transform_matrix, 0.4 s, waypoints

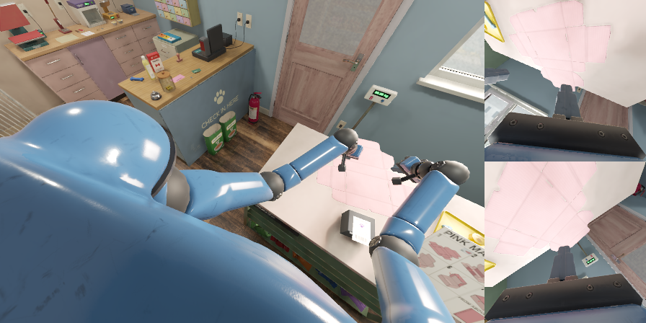R 779 -292 1134, 58 15 -80, 23 92 33, 0. L 724 -104 1134, 52 -33 -79, 9 94 -33, 0. Base. Head 36 57. Camera 87 39 1744, 44 32 -84, 59 -81 0
right matrix: -0.786 0.226 0.576 0.779 0.373 0.916 0.150 -0.292 -0.493 0.333 -0.804 1.134; gripper: 0.000
left matrix: -0.848 0.088 0.522 0.724 -0.105 0.939 -0.328 -0.104 -0.519 -0.333 -0.787 1.134; gripper: 0.000
base: 0.000 0.000 0.000
head: 0.631 0.991

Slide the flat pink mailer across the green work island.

right matrix: -0.786 0.226 0.575 0.780 0.372 0.916 0.149 -0.290 -0.493 0.331 -0.804 1.038
left matrix: -0.848 0.087 0.522 0.724 -0.105 0.939 -0.328 -0.102 -0.519 -0.334 -0.787 1.038
base: 0.000 0.000 0.001
